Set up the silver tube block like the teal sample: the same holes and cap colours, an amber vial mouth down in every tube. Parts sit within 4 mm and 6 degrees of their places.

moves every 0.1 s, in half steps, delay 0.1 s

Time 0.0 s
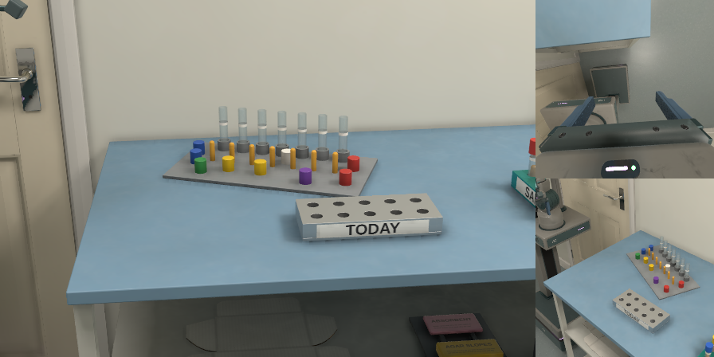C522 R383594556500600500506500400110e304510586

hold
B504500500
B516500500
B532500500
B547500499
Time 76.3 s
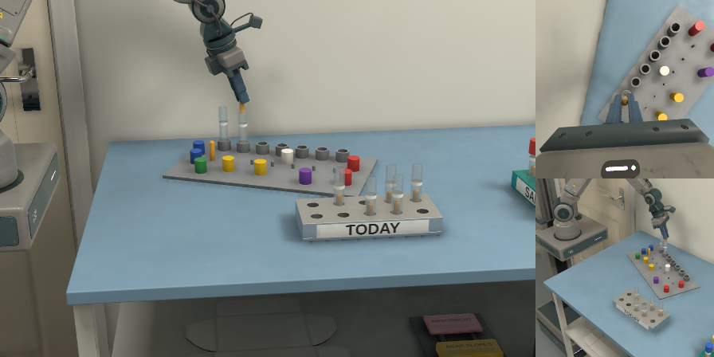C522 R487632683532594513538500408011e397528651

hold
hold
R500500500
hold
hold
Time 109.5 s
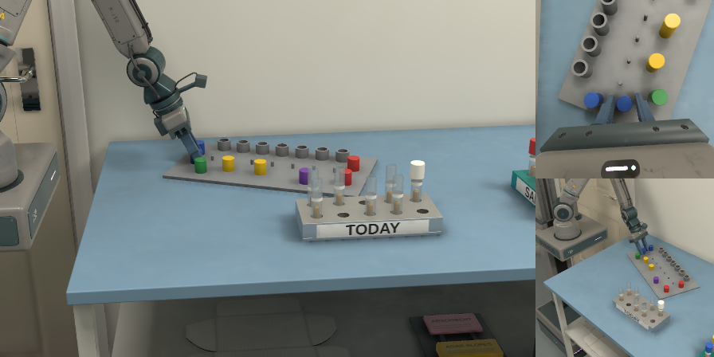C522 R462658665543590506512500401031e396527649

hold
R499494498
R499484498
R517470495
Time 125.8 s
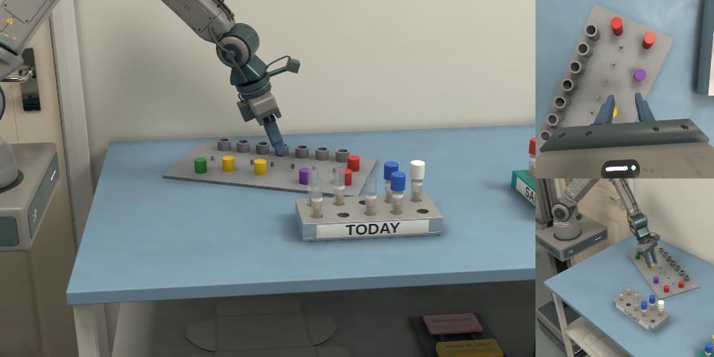C522 R504645641534594507521500402037e415533641

R472528525
R489518511
R497510503
hold
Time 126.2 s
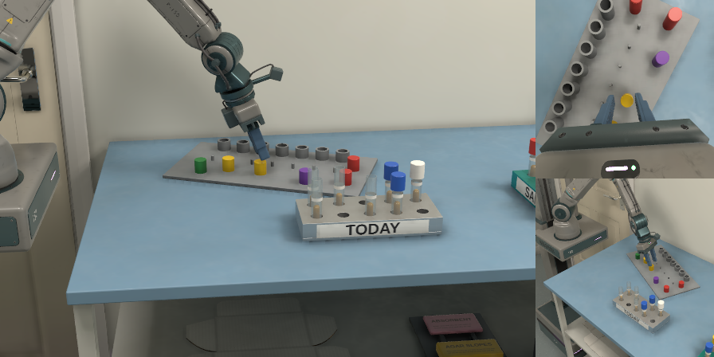C522 R497650648533594508522500403037e413533643

hold
hold
R499510496
R500524492
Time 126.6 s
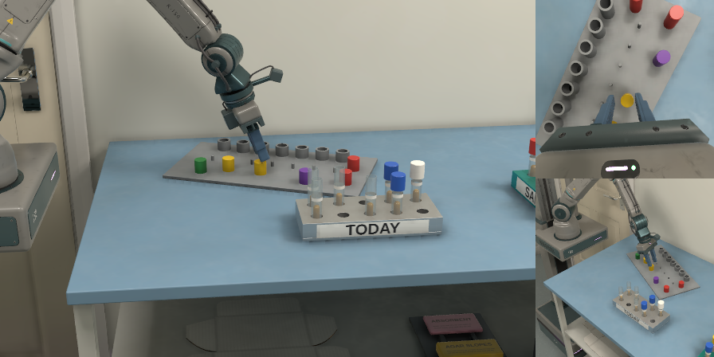C522 R497651648533594508522500403037e413533643

R500538492
R501538496
R498526501
hold
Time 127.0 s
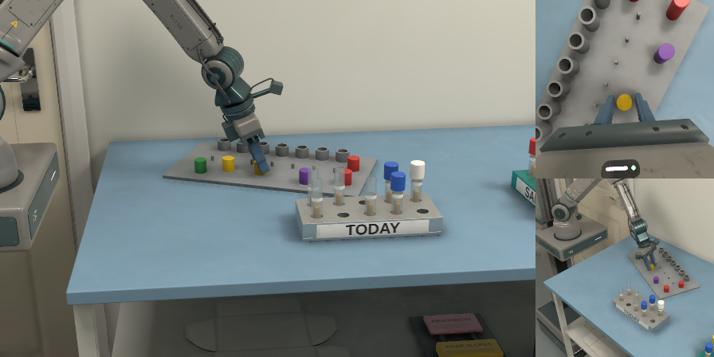C522 R497658646533594508522500403037e417536642

R500500500
hold
hold
R500500500500500500486
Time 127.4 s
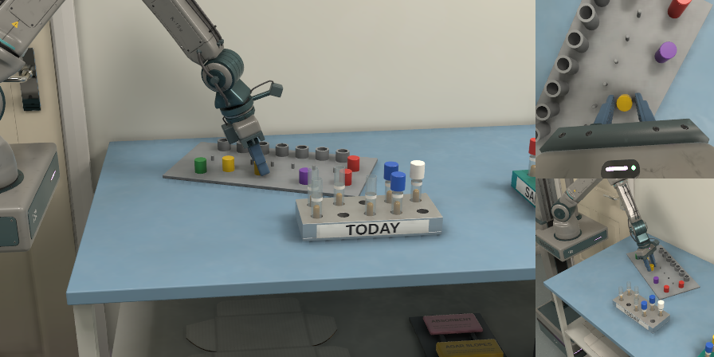C522 R497658647533594508522500403037e418536642

hold
hold
hold
R499494498
R499482498
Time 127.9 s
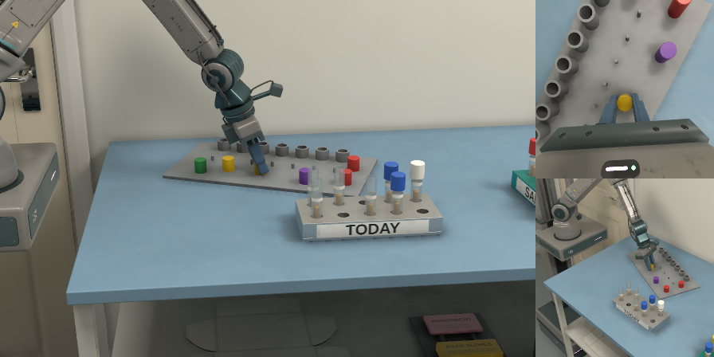C522 R497658647533594508522500403026e418536642

R512468484
R532454458
R551448430
R559448413500500500500
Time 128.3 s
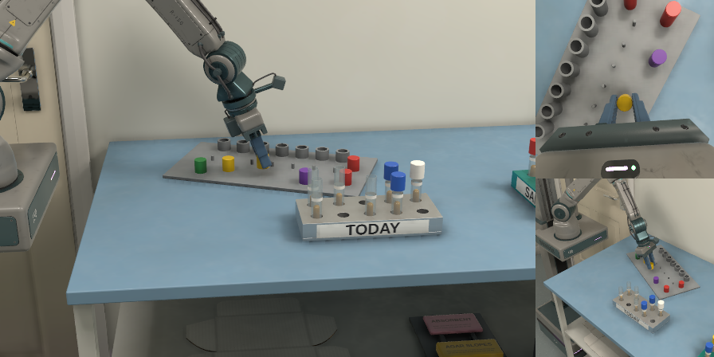C522 R499653643533594508522500403026e417534640

R564452409
R566454409e527506463
R567456411499502498500
R565458411
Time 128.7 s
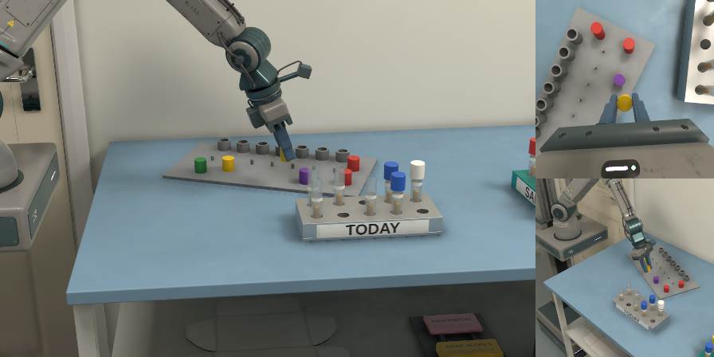C522 R511643625533594508522500403026e421534632

R566460409
R567460406
R567462406
R567464406500502500500
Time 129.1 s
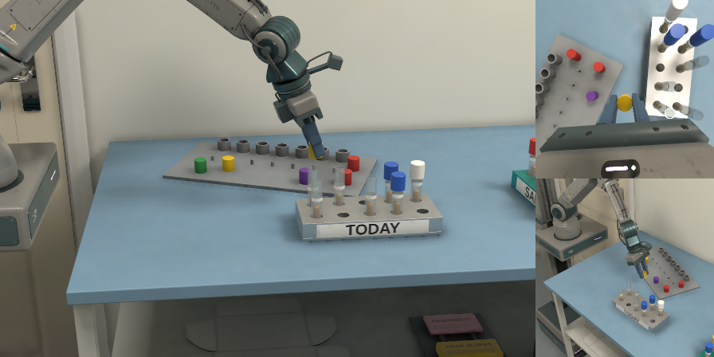C522 R524635607533594507522500402026e428538623

R567470406
R567476406
R561488414
R549506430e541556455
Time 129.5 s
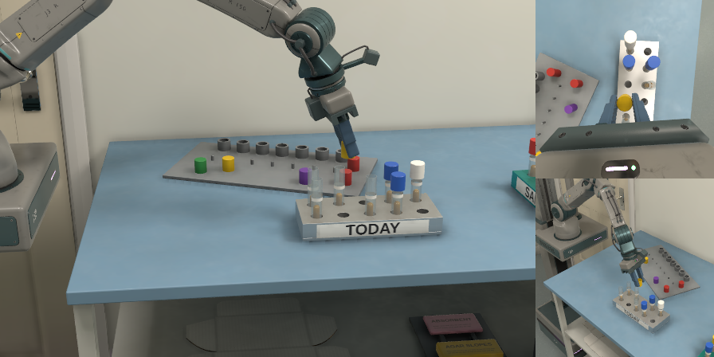C522 R538629588533594507521500402026e438546612

R533518455
R515518479
R505508495499502498500
hold
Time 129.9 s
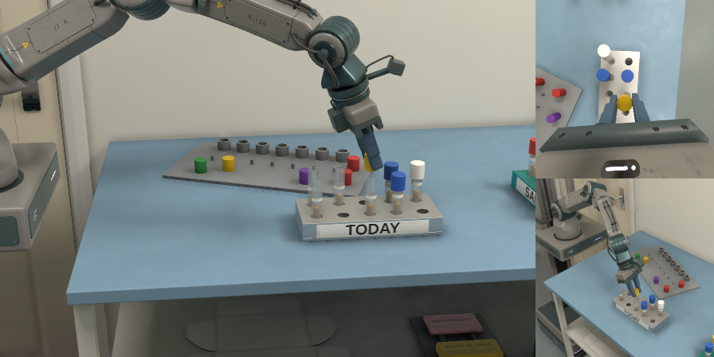C522 R545631578533594507521500402026e444555605

R501502502
hold
R498502501
hold
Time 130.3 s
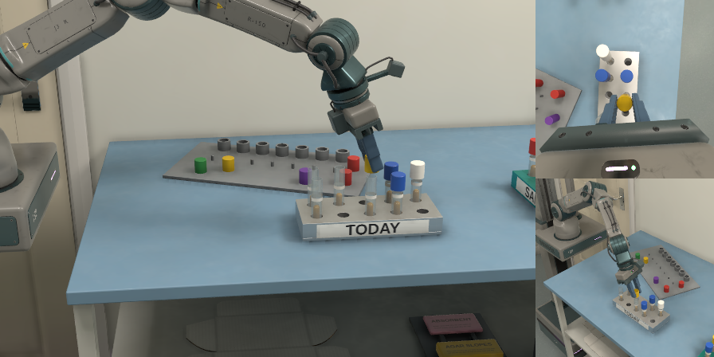C522 R545631578534594507521500402026e444555605

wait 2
R500504500
R500510500
R500520500
R500526500
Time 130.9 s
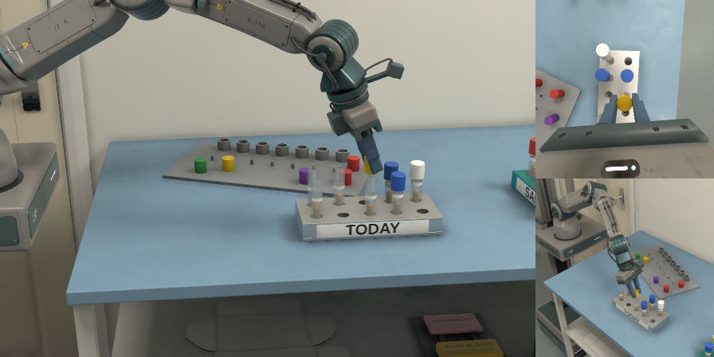C522 R545632578534594507521500402026e444555606

R500530500
R502528499
R500524500
R500520500
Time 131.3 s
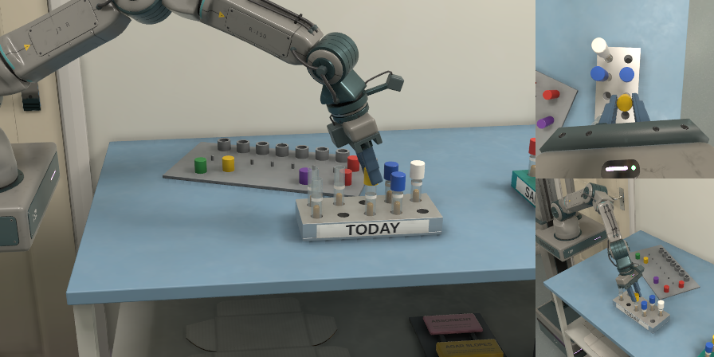C522 R545638578533594507521500402026e446557605

hold
hold
hold
R500500500500500500511
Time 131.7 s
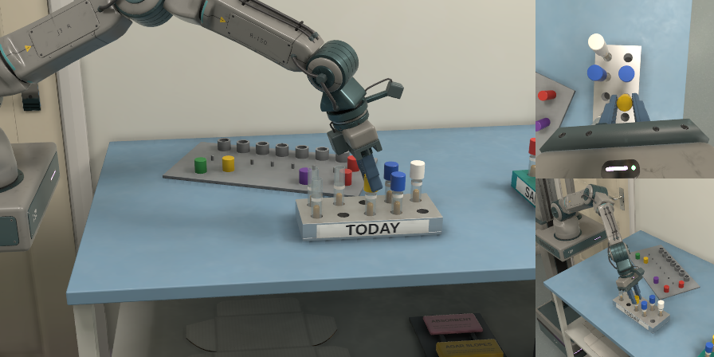C522 R545640578534594507520500402026e446558605

hold
hold
hold
R500488500
R500470500
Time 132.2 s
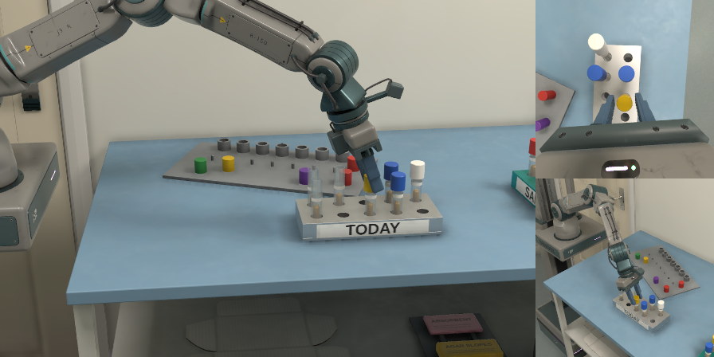C522 R545640578534594507520500402037e446558605

R484458517
R459460545500498500500
R436474574
R423490588e441430564
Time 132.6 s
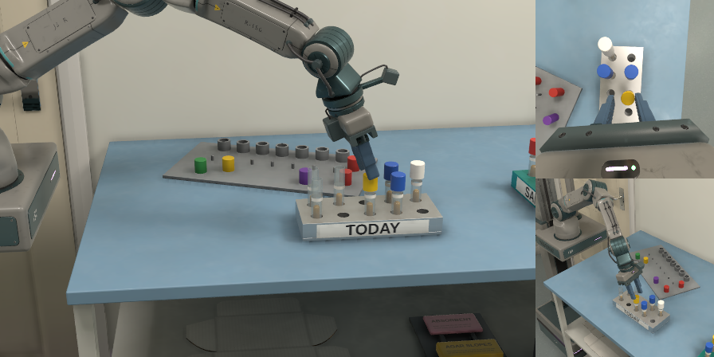C522 R542634582534594507521500402037e442552608

R420506593
R418512593
R418514592
R418516592501498502500
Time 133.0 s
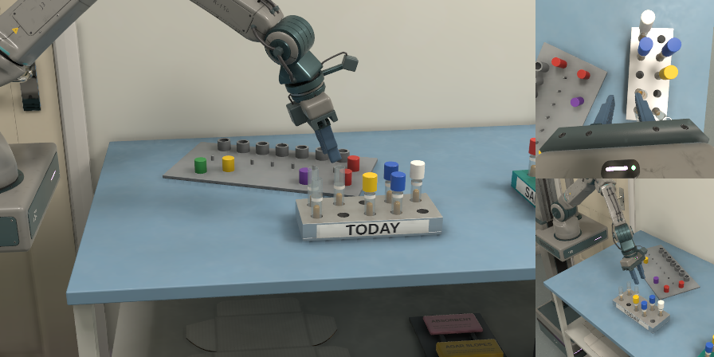C522 R526634600534594507521500402037e430539620

R418520592
R418522592
R419522591e448474544
R419524591e450480545
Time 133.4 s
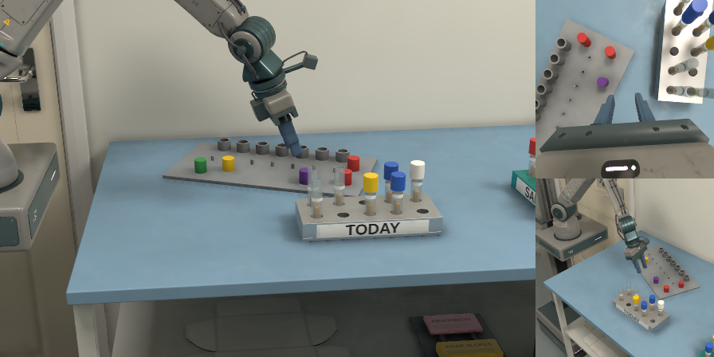C522 R510637618534594507522500402037e418530628

R419526591
R419528589501498502500
R423528588
R426532585
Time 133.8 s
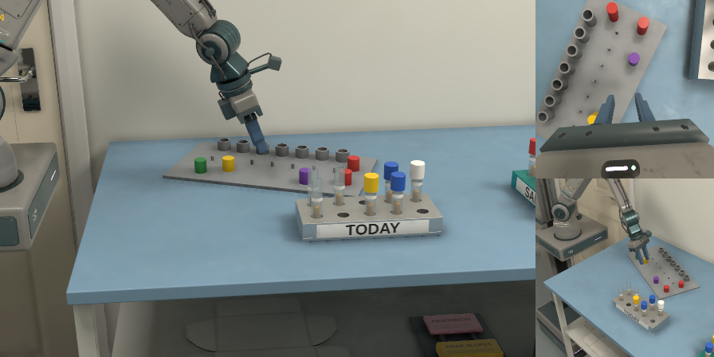C522 R494642637534594508522500402037e409527636

R435532572
R451532555
R470526533
R487518514
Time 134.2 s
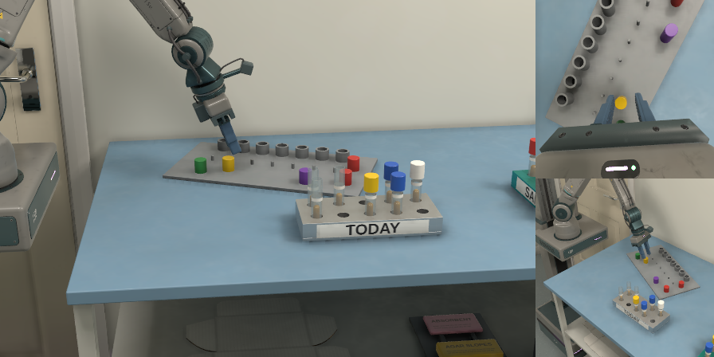C522 R481648652533594508522500403037e403526642

R497508503
hold
hold
hold
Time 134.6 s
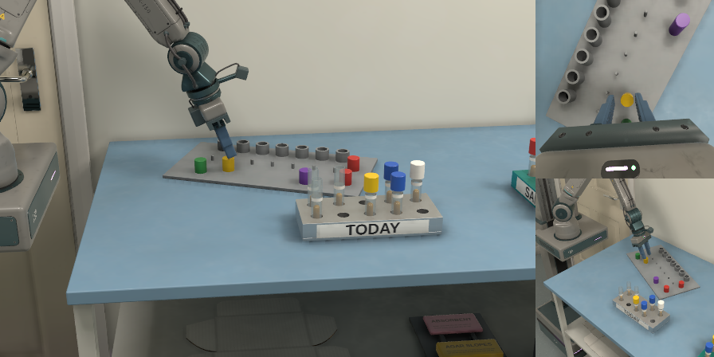C522 R480651654533594508522500403037e403527643

R501512496
R502524491
R502536493
R501536498
R498526501
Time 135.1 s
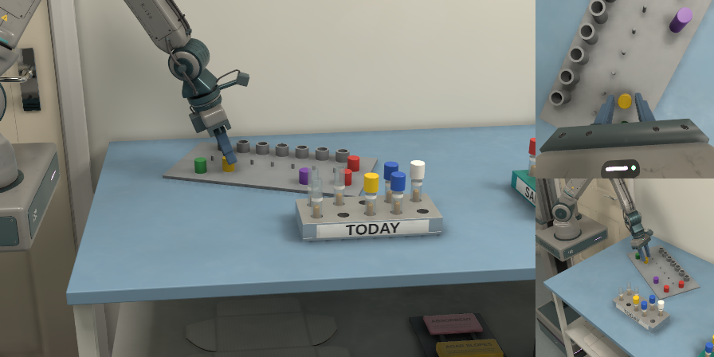C522 R480655652533594508522500403037e407528642

hold
hold
hold
hold
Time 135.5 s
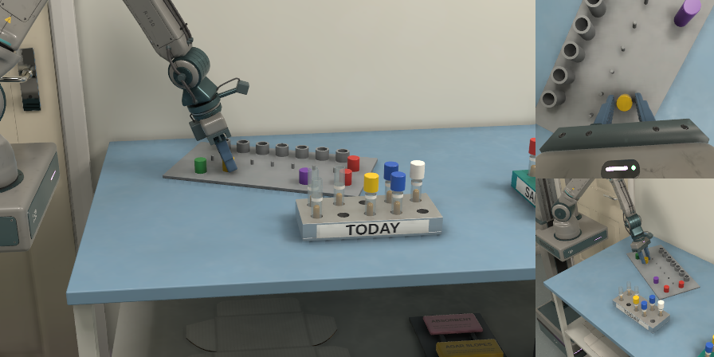C522 R480658653533594508522500403037e409530642

R500500500500500500486
hold
hold
hold
R500494500
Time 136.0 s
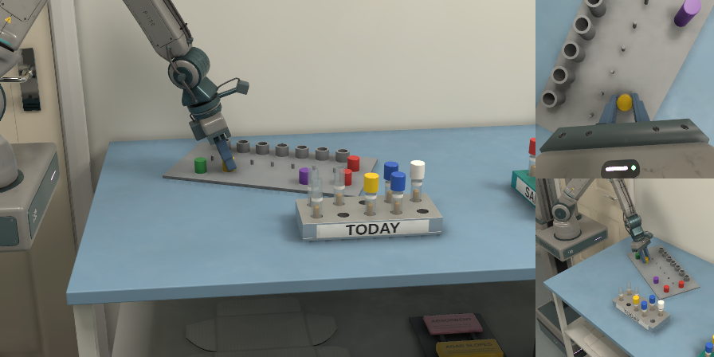C522 R480658653533594508522500403026e409530642

R500482500
R512468484
R534458459
R556456434e506492476
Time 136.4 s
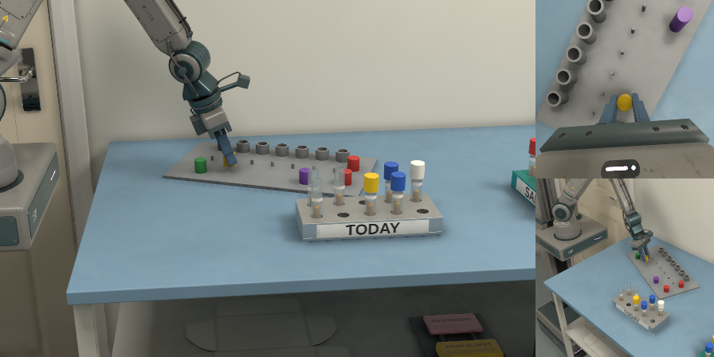C522 R481654651533594508523500403026e407528642

R568456423500502500500
R569458420
R570460416
R570462416500502500500
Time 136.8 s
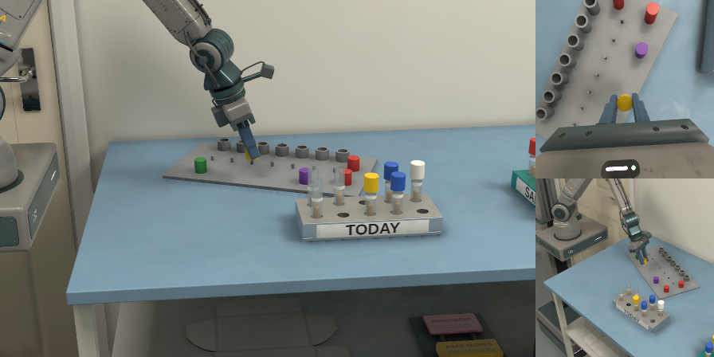C522 R494645636533594508522500402026e410528636

R571464418
R571464418499504498500
R572466416
R572466416
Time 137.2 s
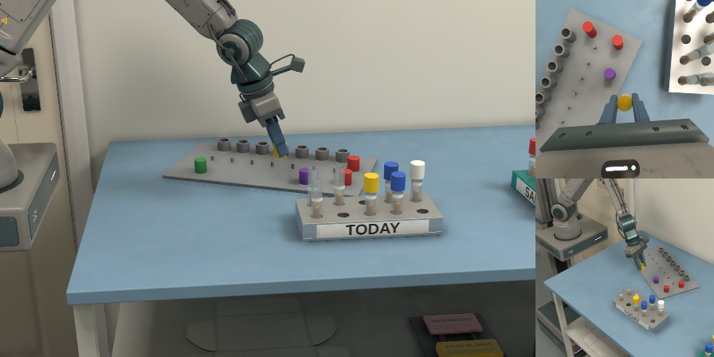C522 R508638619533594507520500402026e417529629

R570468416500502500500
R570470416e546532471
R570472416499502498500
R566480423499502498500
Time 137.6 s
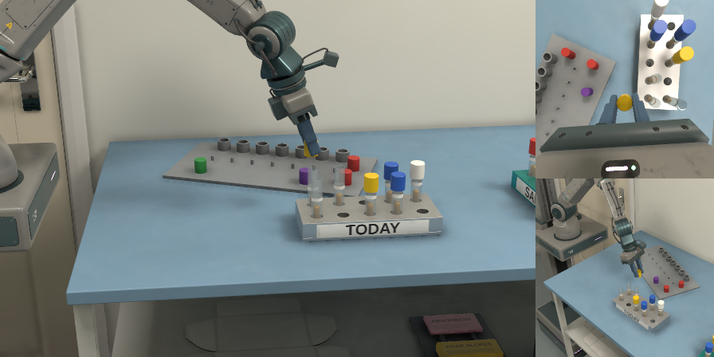C522 R522632602533594507519500402026e425534622

R556492434
R538502456
R519508480
R505508495
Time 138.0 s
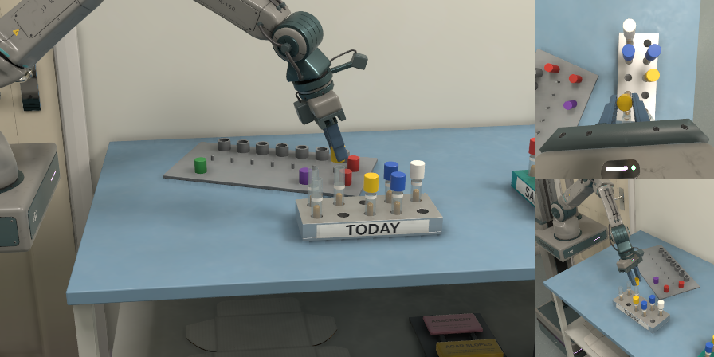C522 R531631590533594506518500402026e434541615

hold
hold
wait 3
R500504500
R502508499
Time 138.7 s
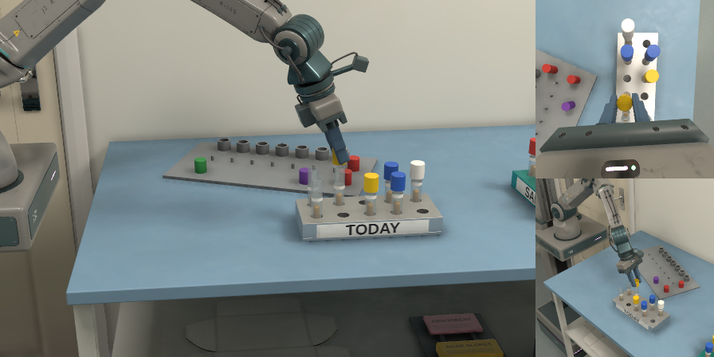C522 R532632590534594506518500402026e434542615

R502516499
R502522499
R500528500
R500530500
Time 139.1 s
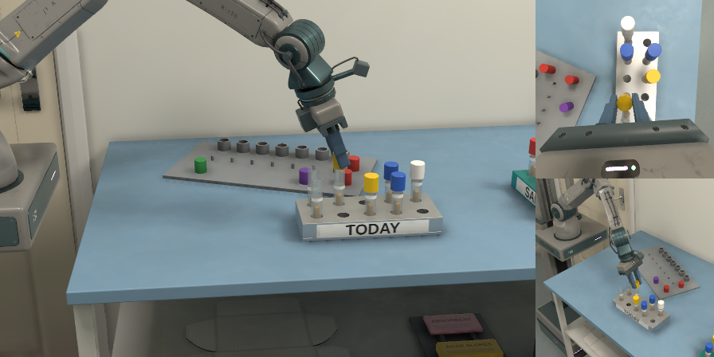C522 R532634590534594506518500402026e435543614

R500526500
R500520500
hold
hold
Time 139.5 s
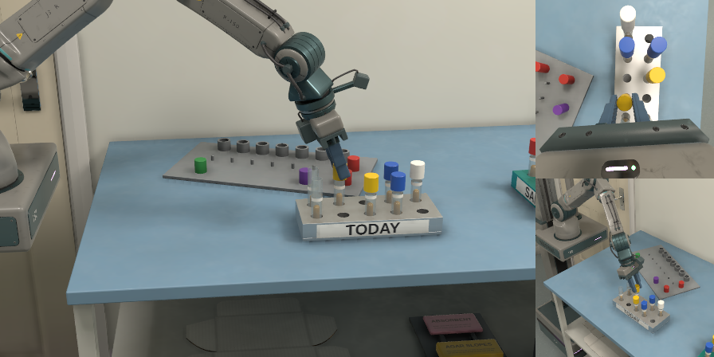C522 R532640590534594506518500402026e437545614

hold
R500500500500500500511
hold
hold
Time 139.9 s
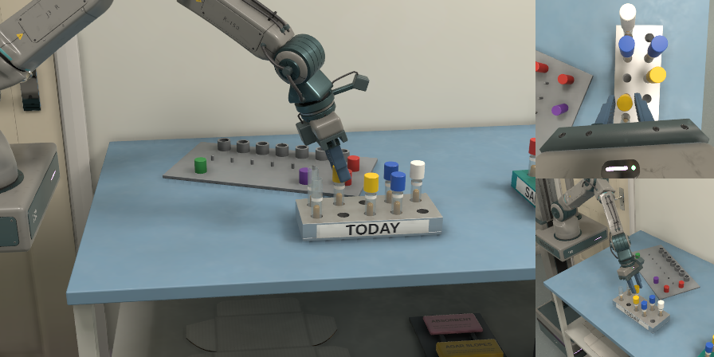C522 R532640590534594506518500402037e437545614

hold
R498496501
R498480501
R500460506
R507454533500502500500
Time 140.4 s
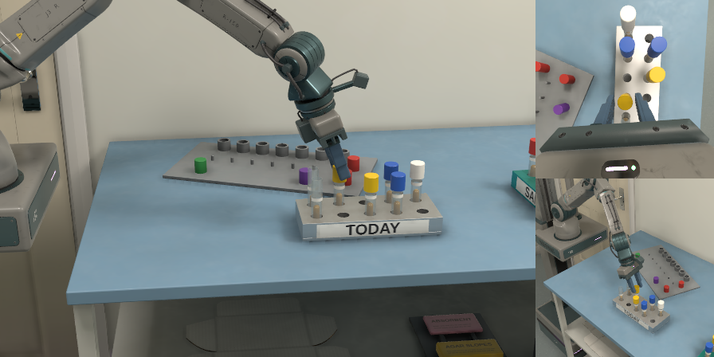C522 R532638590534594506518500402037e437545614

R512464567
R517490597
R519512607500502500500e505524561
R520532609
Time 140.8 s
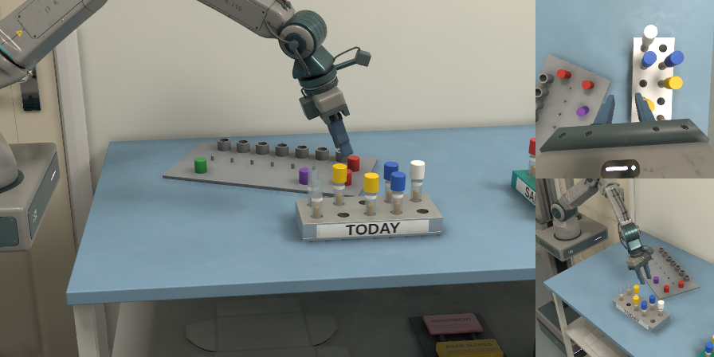C522 R535632604534594506517500402037e434544620

R519542607500502500500
R517554597
R515560583500502500500
R512560559
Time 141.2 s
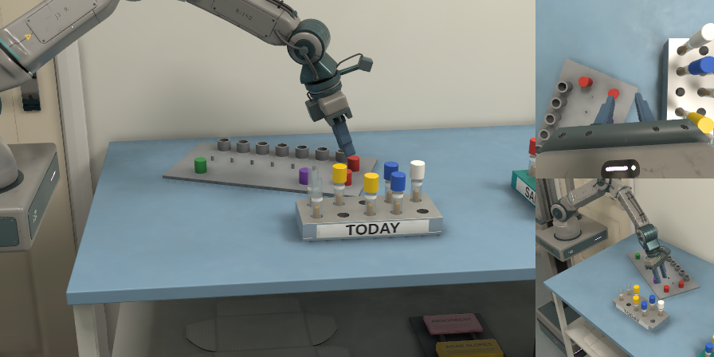C522 R539642625534594505516500401037e437551632

R507550533
R503532512
R501516504
hold
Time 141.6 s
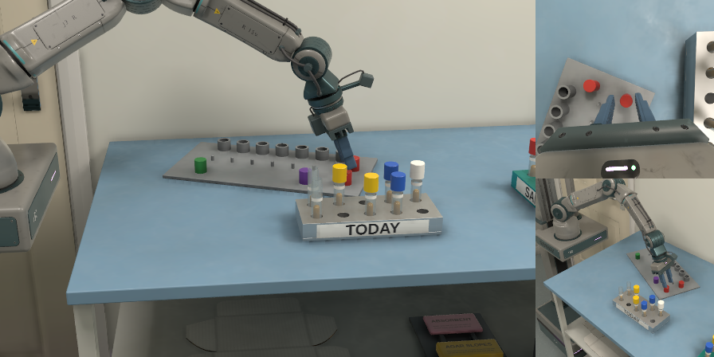C522 R540650631534594505516500401037e439558636

hold
R499500498
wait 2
R497512497
R495526495
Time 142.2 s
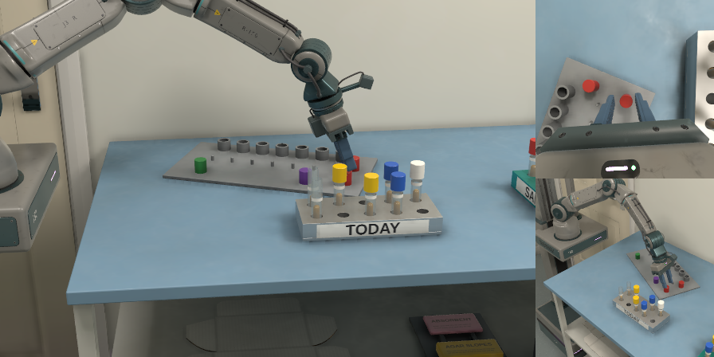C522 R540651631534594505516500401037e439558636

R495538497
R500538500
R500526500
hold
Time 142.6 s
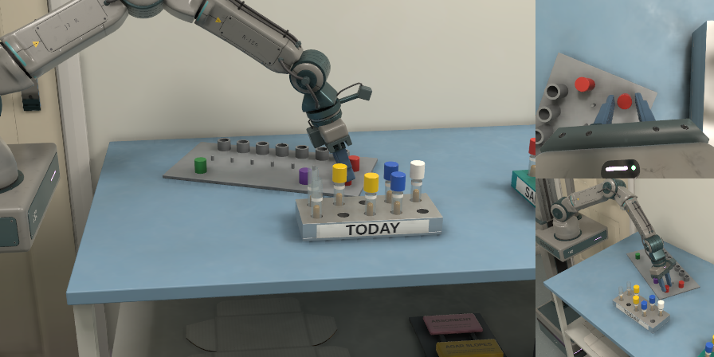C522 R539657631534594505516500401037e441560636

hold
R500500500
hold
R500500500500500500486
